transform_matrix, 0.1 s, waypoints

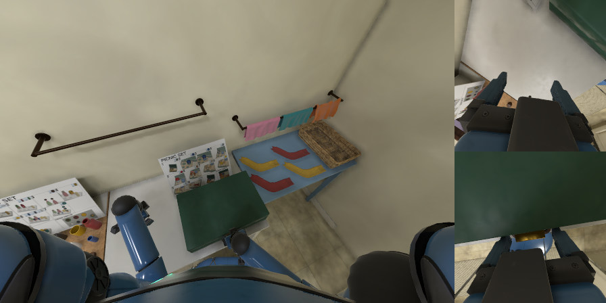R 301 -29 87, 29 11 -95, 38 -93 0, 86. L 373 409 206, 14 15 -98, -66 -72 -21, 94. Base. Head 0 50. Camera 152 0 982, 62 0 -78, 0 -100 0
right matrix: 0.881 0.376 0.287 0.301 0.358 -0.927 0.114 -0.029 0.309 0.002 -0.951 0.087; gripper: 0.086
left matrix: 0.733 -0.664 0.145 0.373 -0.680 -0.717 0.152 0.409 0.003 -0.210 -0.978 0.206; gripper: 0.094
base: 0.000 0.000 0.000
head: 0.002 0.874

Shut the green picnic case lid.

right matrix: 0.879 0.376 0.294 0.302 0.357 -0.926 0.118 -0.028 0.317 0.001 -0.948 0.087
left matrix: 0.725 -0.672 0.150 0.373 -0.688 -0.710 0.148 0.410 0.007 -0.211 -0.977 0.205
head: -0.001 0.874
